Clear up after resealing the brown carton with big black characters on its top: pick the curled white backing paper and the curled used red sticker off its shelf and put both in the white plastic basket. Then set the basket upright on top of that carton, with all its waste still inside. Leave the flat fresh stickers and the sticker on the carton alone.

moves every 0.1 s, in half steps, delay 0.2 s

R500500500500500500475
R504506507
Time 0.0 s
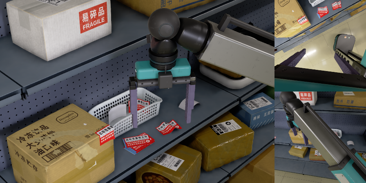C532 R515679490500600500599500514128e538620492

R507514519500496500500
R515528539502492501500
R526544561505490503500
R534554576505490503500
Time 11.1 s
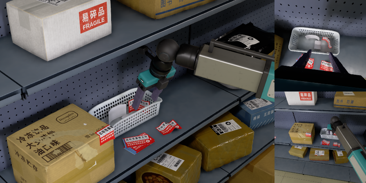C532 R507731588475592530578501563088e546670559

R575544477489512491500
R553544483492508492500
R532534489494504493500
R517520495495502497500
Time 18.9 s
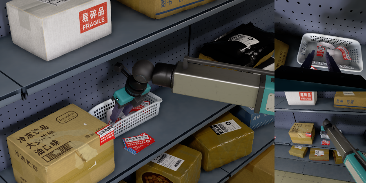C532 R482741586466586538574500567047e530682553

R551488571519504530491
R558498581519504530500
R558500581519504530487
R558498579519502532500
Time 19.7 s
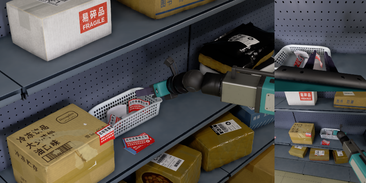C532 R504733613437550560574514566034e570696561

R516500520505502509497
R507500509503502503500
hold
hold
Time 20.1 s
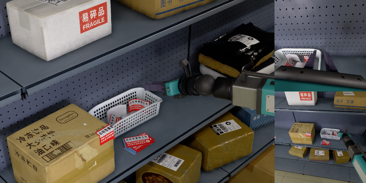C532 R510732622433539563573518566034e579702566

hold
hold
hold
hold
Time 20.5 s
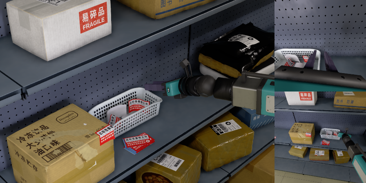C532 R510732622433538564573517566031e579703565

hold
R495512504
R491526507
R486538508
R485542506
R487534504
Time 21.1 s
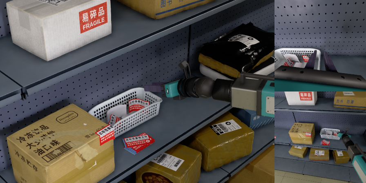C532 R509735622433538564573517566031e578705566

R492522502
R497510503
hold
hold
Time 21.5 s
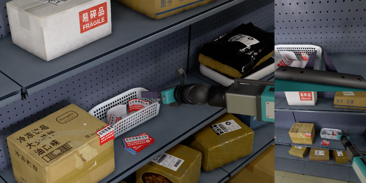C532 R507742624433538564573517566031e575711567

R500500500500500500469
hold
hold
hold
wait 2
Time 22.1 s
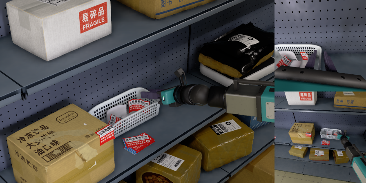C532 R507742624433538564573517566031e575711567

hold
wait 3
R501484498
R502464493
R501436489
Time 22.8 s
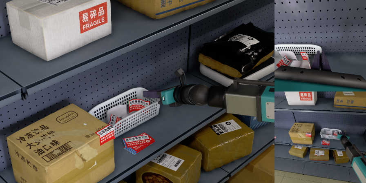C532 R507742624433538564573517566007e575711567

R503412487
R502398485
R504396484
R504396486
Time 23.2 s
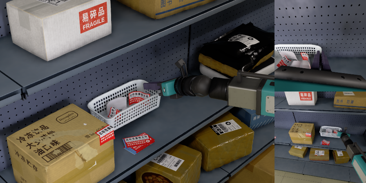C532 R507730622433539564573517566007e576700565

R501396483
R492400473
R480410460
R462436440
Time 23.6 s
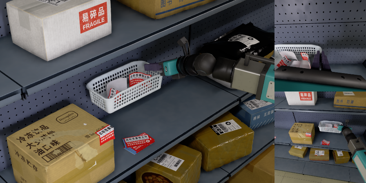C532 R508707618433539564573517566007e577682562

R446464426501498502500
R437486418501496502500
R436498414
R436504414
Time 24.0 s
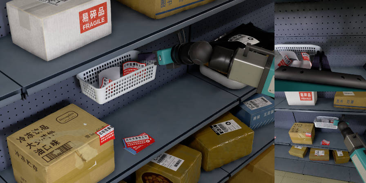C532 R500693606433538564573517566007e570670552

R434504415498496501500
R435502417
R437502416500496500500
R436502414500496500500
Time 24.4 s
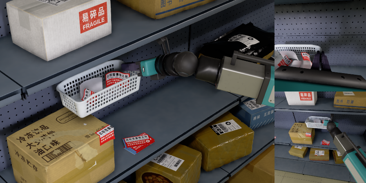C532 R486693587432538562572517568007e558670538

R434502415498496501500
R434502415498496501500
R437502416
R446502428501496502500
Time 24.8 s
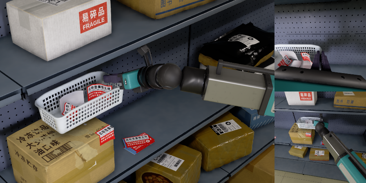C532 R472694569431539561570517569007e545670524

R457502444
R473502464
R483500478
hold
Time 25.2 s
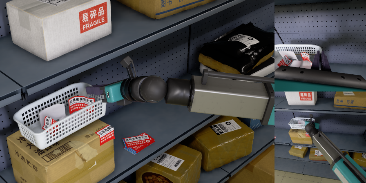C532 R460694553429538560569517570007e534671511

R499500498
hold
hold
hold
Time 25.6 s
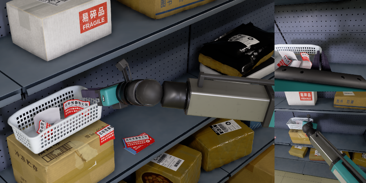C532 R458694550429538560569517571007e532671509

R500508500
R500516500
R500518500
R500516500
hold
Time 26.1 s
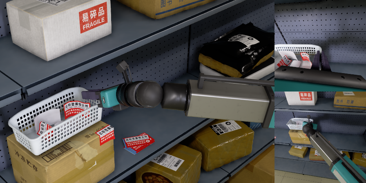C532 R458696550429538560569517571007e533672508

R501502502
hold
hold
R500500500500500500523
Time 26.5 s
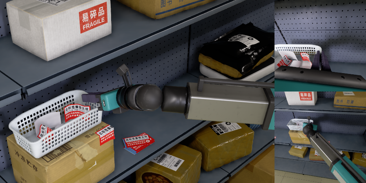C532 R458698550429538559569517571007e533674509

hold
hold
hold
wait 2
R500498500
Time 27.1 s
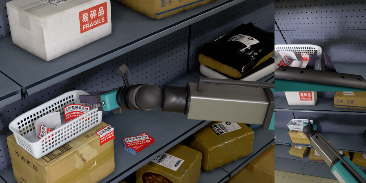C532 R458698550429538559569517571030e533674509

R508486498503502503500
R517470493506502507505
R536456479512502511500
R555450466512502513512
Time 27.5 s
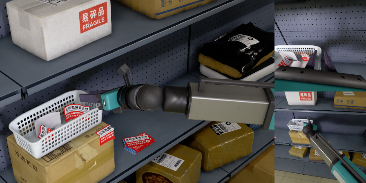C532 R459696550429536561569517570035e533674508

R574462452508502508500
R584480445503502503513
R588490442502502501500
R583494441501500502508
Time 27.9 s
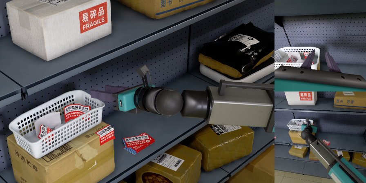C532 R472688541428527563568517571057e545672500

R573494448501500502500
R559494460
R539496475
R523498485
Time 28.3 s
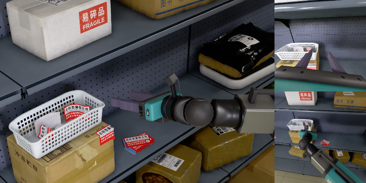C532 R489686529427526564568518571068e563672490

R509500493
R502500499500500500503
hold
hold
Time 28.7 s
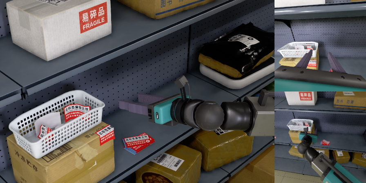C532 R494686526427526564568518571068e569672486

R500500500
hold
hold
hold
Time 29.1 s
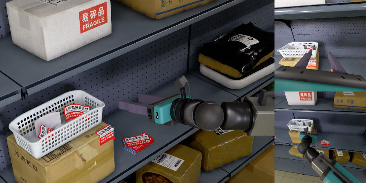C532 R494686526427526564568518571071e569672486

hold
hold
hold
hold
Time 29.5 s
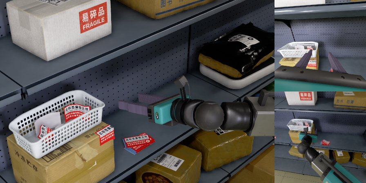C532 R494686526427526564568518571071e569672486

hold
hold
hold
hold
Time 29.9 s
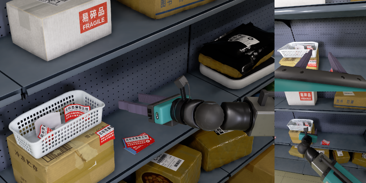C532 R494686526427526564568518571071e569672486

done
